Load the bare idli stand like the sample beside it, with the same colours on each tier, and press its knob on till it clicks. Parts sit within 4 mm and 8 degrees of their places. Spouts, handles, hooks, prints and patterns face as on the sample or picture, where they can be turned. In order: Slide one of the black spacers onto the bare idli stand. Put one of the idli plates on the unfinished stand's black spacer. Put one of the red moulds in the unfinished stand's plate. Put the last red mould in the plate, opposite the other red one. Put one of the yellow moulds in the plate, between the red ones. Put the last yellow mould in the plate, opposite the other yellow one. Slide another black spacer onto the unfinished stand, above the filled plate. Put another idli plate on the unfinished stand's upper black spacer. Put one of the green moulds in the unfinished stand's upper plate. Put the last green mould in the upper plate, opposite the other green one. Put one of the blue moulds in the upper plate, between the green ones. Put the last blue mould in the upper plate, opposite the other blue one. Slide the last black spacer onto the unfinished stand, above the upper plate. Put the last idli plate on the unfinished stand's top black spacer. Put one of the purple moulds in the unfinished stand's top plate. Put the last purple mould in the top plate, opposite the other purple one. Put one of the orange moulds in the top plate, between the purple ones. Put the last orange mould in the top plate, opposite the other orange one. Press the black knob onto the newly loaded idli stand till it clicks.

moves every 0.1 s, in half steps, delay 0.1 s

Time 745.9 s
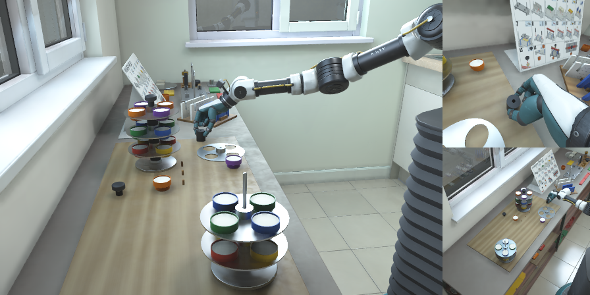C521 R480617587469586460421500561015t515525624i515565625m507544569r490540561l479540555e591561564

hold
Rt501518495m500500497r500501497l500501498
R506494498
R506492498m500500497r500501498l500501498
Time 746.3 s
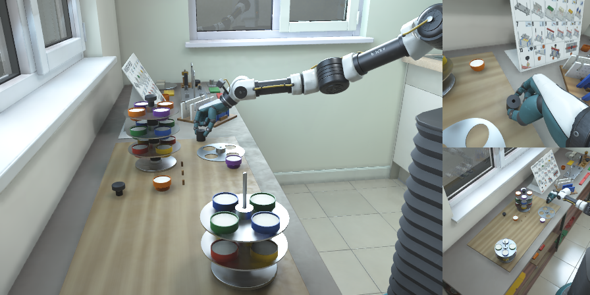C521 R480616587469586460421500561015t515525624i516565625m507544565r490541557l478541552e591562565

R506482494
R508468484
R510452464500494500500
R514442440500490500500
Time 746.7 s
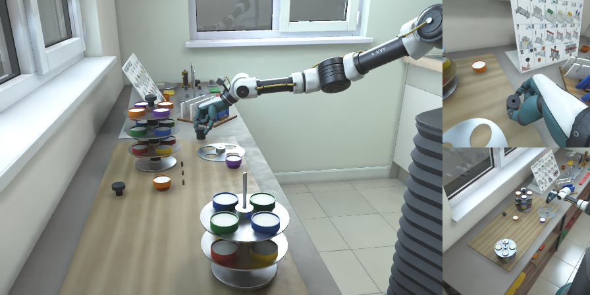C521 R481613585470587460421500561015t515525624i516566626m507544563r490542556l478541551e593561567

R516438408498486502500
R520442386498482502500
R520444374498478502500
R520448372498478500500
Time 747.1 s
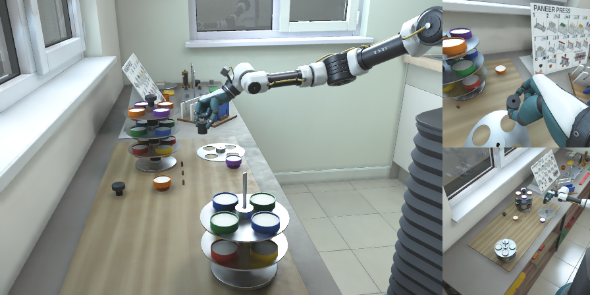C521 R484602566473586457415499552015t515525624i516565626m507544563r490542556l478541551e600558576

R520450370498478500500
R520452372498478500500
R520452370498478500500
R520454370498480500500
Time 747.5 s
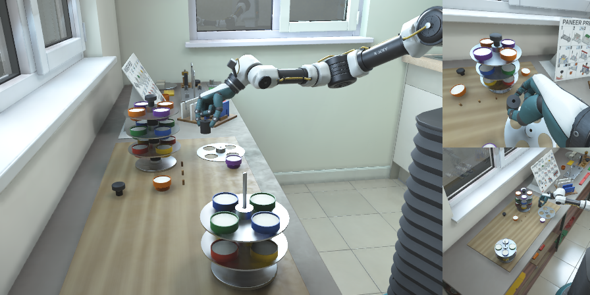C521 R487593541480586453408500539015t515525624i516566626m507544563r490542556l478541551e600560575

R520454368498478500500
R520456370498478500500
R520454372498478500500
R520456370498480500500
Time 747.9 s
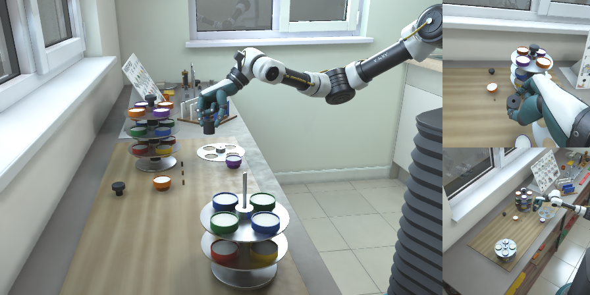C521 R491584514487585449403500525015t515525624i516566626m507544563r490542556l478541551e595569561

R520456372500480500500
R522456368500480502500
R522456370500480502500
R524458370500480500500
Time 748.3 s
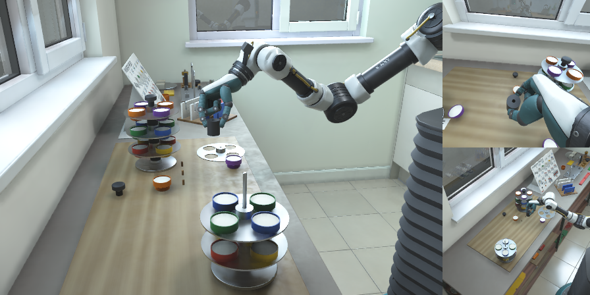C521 R495576488494585448401500511015t515525624i516566626m507544563r490542556l478541551e589577538

R524458372500480500500
R524460370502480500500
R524462370502480500500
R526462366502480500500
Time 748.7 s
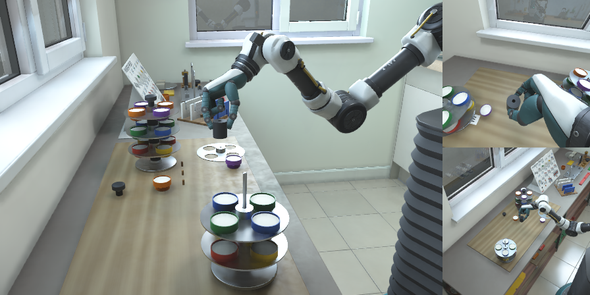C521 R499569462501585448400500497015t515525624i516566626m507544563r490542556l478541551e586576511

R528466366502482500500
R528470368502482500500
R528476368500482502500
R526482370500482502500
